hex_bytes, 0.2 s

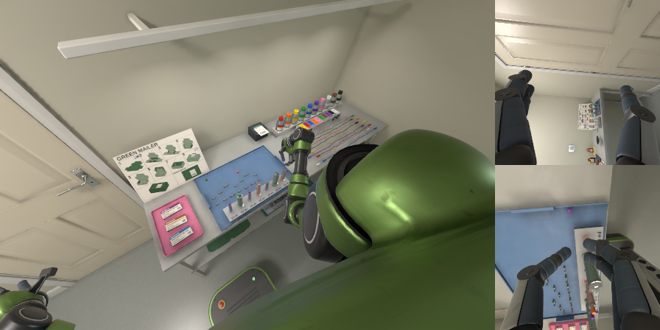R 225 746 619, 3 100 -6, 57 -7 -82, 18, tips 0 -18 146, 12 17 147, -12 17 147. L -642 510 24, -92 0 39, 0 100 0, 126, tips 0 75 145, 12 -74 147, -12 -74 147. Base. Head -33 52. Camera 899, 0 78 62, 100 0 0

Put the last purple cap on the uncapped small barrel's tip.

8F47A39E17F77FB8E0DB98008008008008008008008008008007FD7FB800800800000800800800800800800800800800800800800800800
